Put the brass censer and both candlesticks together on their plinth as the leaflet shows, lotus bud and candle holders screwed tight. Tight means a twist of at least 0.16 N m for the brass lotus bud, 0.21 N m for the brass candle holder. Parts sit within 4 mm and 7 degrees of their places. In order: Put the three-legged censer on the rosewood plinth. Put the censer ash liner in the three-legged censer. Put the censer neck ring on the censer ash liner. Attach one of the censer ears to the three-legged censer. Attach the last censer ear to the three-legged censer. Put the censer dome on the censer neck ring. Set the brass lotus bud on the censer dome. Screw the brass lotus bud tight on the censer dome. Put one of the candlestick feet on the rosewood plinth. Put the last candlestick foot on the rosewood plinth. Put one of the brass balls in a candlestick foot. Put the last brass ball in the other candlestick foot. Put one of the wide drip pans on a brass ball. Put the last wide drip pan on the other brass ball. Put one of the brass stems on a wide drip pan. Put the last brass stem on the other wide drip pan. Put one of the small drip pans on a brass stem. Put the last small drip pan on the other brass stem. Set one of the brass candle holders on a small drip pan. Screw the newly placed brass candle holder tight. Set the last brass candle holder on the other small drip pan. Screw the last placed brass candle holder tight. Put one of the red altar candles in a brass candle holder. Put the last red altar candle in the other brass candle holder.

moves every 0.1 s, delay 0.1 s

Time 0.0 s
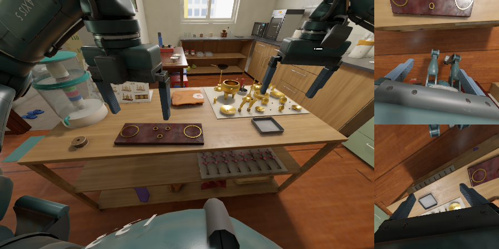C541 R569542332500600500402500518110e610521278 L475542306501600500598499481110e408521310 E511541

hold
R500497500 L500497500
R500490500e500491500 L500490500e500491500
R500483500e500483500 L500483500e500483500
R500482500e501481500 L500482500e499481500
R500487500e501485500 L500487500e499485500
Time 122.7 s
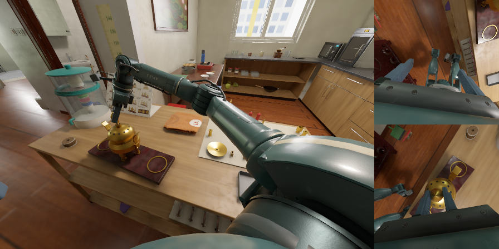C536 R425571355458588479456500590029e516542340 L427545261500600501580499560110e379523213 E463536

R500503500501500501500
R501504500
R501505500
R500506500
R500505500
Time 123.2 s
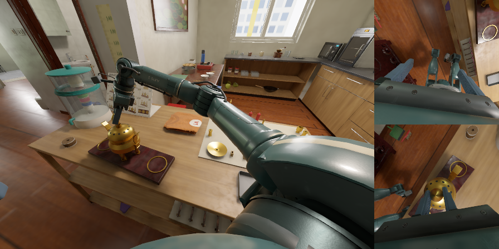C536 R425573355457588480456499590029e517544341 L427545261500600501580499560110e379523213 E463536

R500506500
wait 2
R500506500500508499500
R499506501500517499500
R499506501499525499500
R500506501499531499500
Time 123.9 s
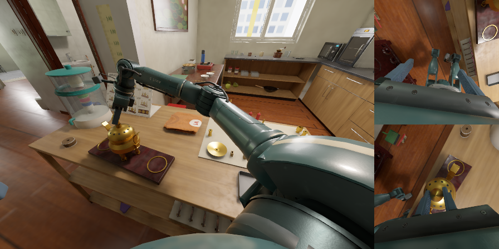C536 R425573355454588485467499594029e519544342 L427545261500600501580499560110e379523213 E463536

R500506501500534499500
R500506501499535499500
R500506501499534499500
R500506501499534499500
R500506501499534500500
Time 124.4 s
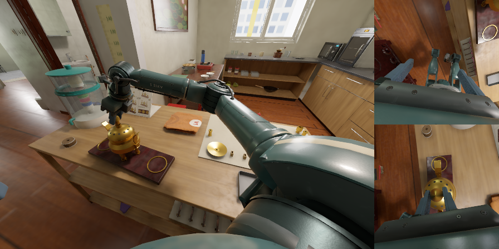C536 R425573356454588515530499596029e523542343 L427545261500600501580499560110e379523213 E463536

R501506501499534500500
R501506501499535499500
R501506501499535499500
R501505500499534499500
R501505500499534500500
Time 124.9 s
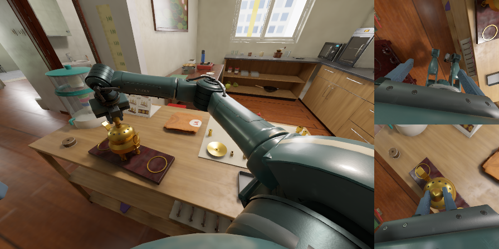C536 R425573357472588539582500557029e515538340 L427545261500600501580499560110e379523213 E463536

R501505500499535500500
R501505500500534500500
R500505500500528500500
R500505500499518500515
R499505499497498500507
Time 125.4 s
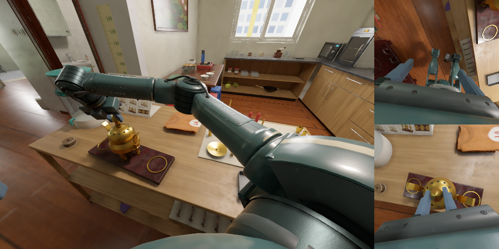C536 R426573357500588548600500500029e501536332 L427545261500600501580499560110e379523213 E463536

R499501500495478500500
R499498500493460499500
R499500499492449498500
R498501498492446496500
R499500498493445494500
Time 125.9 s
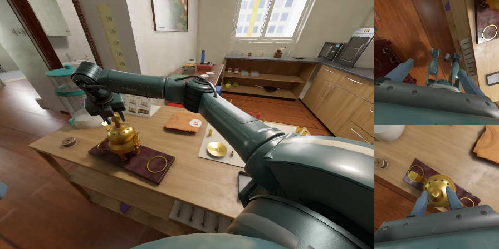C536 R426574357482592534588500547042e510538337 L427545261500600501580499560110e379523213 E463536

R499499498495445493500
R500500498496447492500
R500501498498446491500
R500500499500445491500
R501500499502444491500
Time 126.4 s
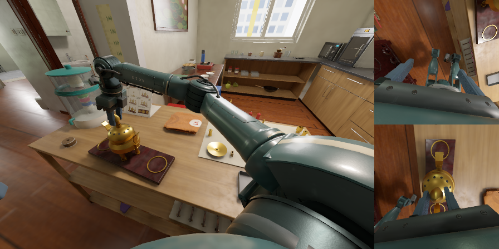C536 R425574356478598501503500600036e509538337 L427545261500600501580499560110e379523213 E463536

R501500499504444492500
R501501500506445493500
R501500501507445494500
R501500501506453496500
R501500500505465497500
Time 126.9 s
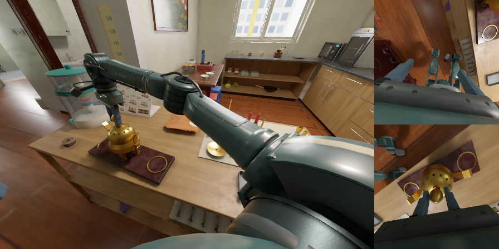C536 R426574355497600495414500552036e495534328 L427545261500600501580499560110e379523213 E463536

R501500500504481498500
R500500500502493500500
hold
hold
R500500501499514500488
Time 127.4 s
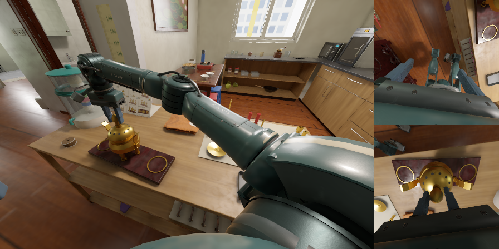C536 R426574355500600500402500520036e495533327 L427545261500600501580499560110e379523213 E463536

R500501501500529500500
R500501500500541500500
R500501500500550500500
R499502500500555500500
R499502500500556500494
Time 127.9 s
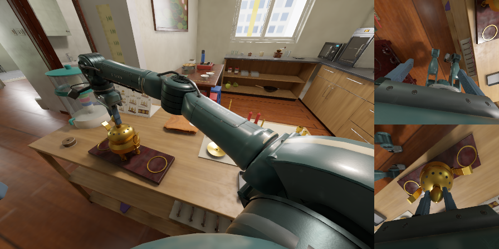C536 R426575356500600500430500571029e494533327 L427545261500600501580499560110e379523213 E463536

R499502500500556500500
R499502500500556500500
R500502501500556500500
R500502501501556500500
R500502501501556500500
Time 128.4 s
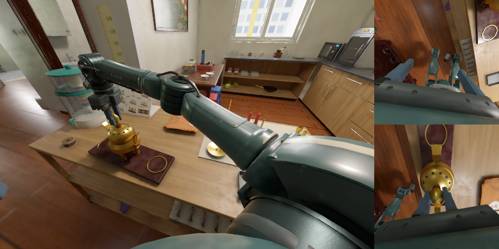C536 R426575355500600499529501596029e494533327 L427545261500600501580499560110e379523213 E463536

R500502501500556500500
R500502501500557500500
R500502501500557500500
R500502501500556500500
R501502501500556500500
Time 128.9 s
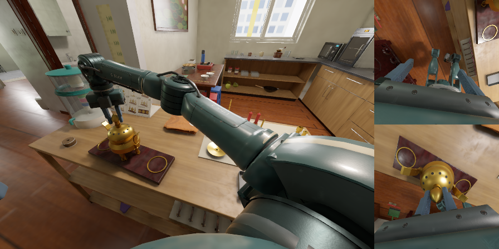C536 R426575355500600499598500520029e494533327 L427545261500600501580499560110e379523213 E463536

R501502501500556500500
R501502501500555500500
R501502501500546500500
R501501501500531500514
R501501501500505499507
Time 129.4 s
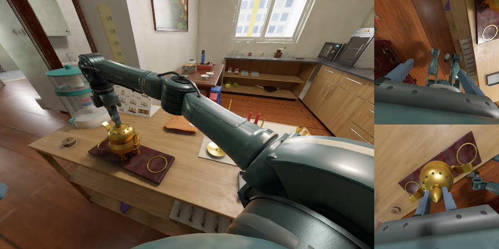C536 R426575356500600500569500428029e495534327 L427545261500600501580499560110e379523213 E463536

R500500500500479500500
R499498499500460500500
R500498500500449500500
R500500500500445500500
R500500501500445500500
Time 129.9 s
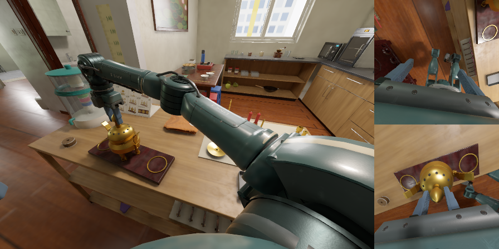C536 R426575355500600499593500464036e494533327 L427545261500600501580499560110e379523213 E463536

R500500500500445500500
R500500500500444500500
R500500500500445500500
R500500500500444500500
R500500500500443500500
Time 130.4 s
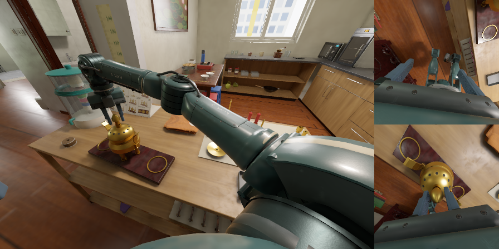C536 R426575356500600500577500564036e494533327 L427545261500600501580499560110e379523213 E463536

R500500500500444500500
R500500500500444500500
R500500501500444500500
R500500501500445500500
R500500500500444500500
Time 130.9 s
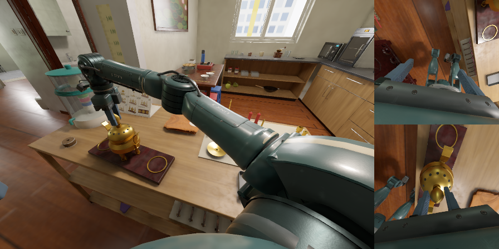C536 R426575356500600500480500598036e495533327 L427545261500600501580499560110e379523213 E463536

R500500500500444499500
R500500500500446499500
R500500499499456500500
R500500500499466500500
R500500500500482500500
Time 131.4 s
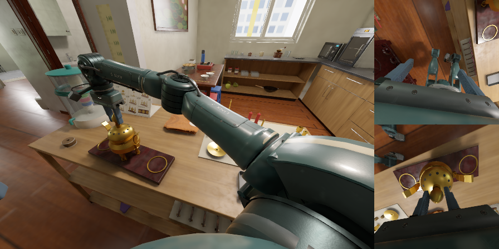C536 R426575356500600500407500536036e495533327 L427545261500600501580499560110e379523213 E463536

R499500500500495500500
R500500500
R500500499500500500500
R500500500
R500500500500502500488
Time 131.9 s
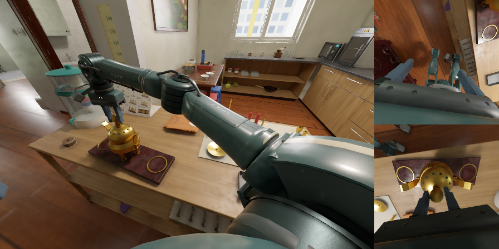C536 R426574355500600500402500520036e495533327 L427545261500600501580499560110e379523213 E463536

R500501500500513500500
R500501501500527500500
R500501501500541500500
R500502501500551500500
R500502501500555500494
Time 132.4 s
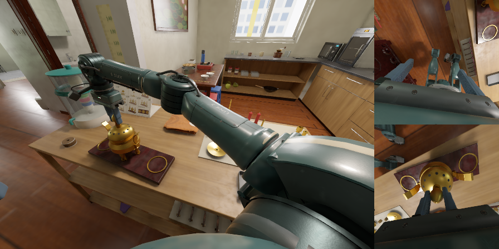C536 R426575356500600500417500556029e494533327 L427545261500600501580499560110e379523213 E463536

R500502501500556500500
R500503501500556500500
R500503501500556500500
R500503501500556500500e500505501
R500503500500556500500
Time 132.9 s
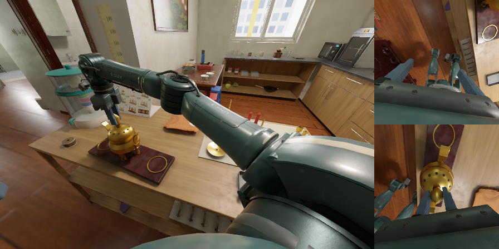C536 R426575356500600499509501600029e494533327 L427545261500600501580499560110e379523213 E463536

R500502500500556500500
R500502500500556500500
R500502500500556500500
R500502500500556500500
R500502500500556500500
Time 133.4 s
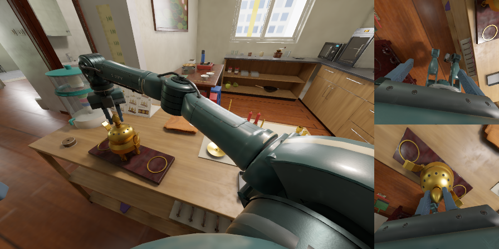C536 R426575356500600500592500540029e494534327 L427545261500600501580499560110e379524213 E463536

R500502500500555500500
R500502500500556500500
R500502500500554500500
R500502500500545500500
R500502500500532500515
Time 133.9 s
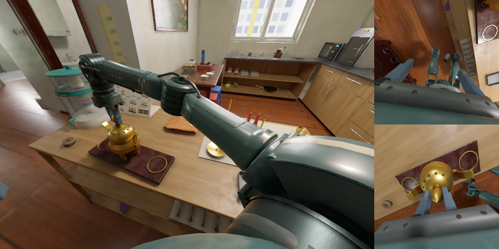C536 R426575356500600500580500440029e494534327 L427545261500600501580499560110e379524213 E463536

R499501500500505500507
R499500500500479500500
R500499500500460500500
R501499500500449500500
R500499500500445500500
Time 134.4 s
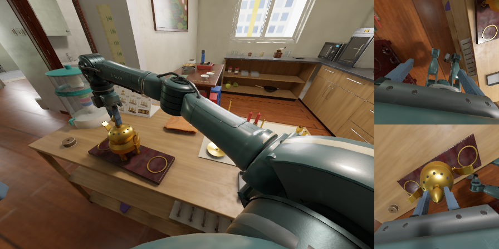C536 R426575356500600500583500445036e494534327 L427545261500600501580499560110e379524213 E463536

R500500500500444500500
R500500500500445500500
R500500500500445500500
R500500500500444500500
R500500500500444500500
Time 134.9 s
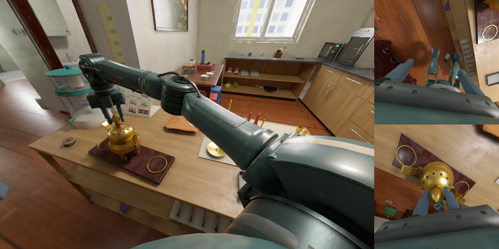C536 R426575356500600500589500546036e494534327 L427545261500600501580499560110e379524213 E463536

R500500500500444500500
R500500500500444500500
R499500500500444500500
R499500500500444500500
R500500500500445500500
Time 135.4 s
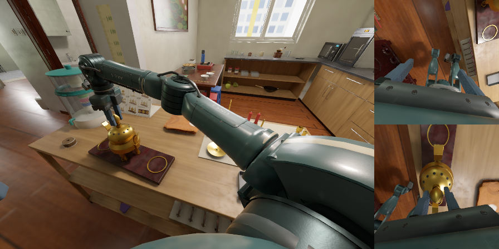C536 R426575356500600500501500600036e494533327 L427545261500600501580499560110e379524213 E463536

R500500500500445500500
R500500500500444500500
R500500500500446500500
R500500501500455500500
R500500500500467499500
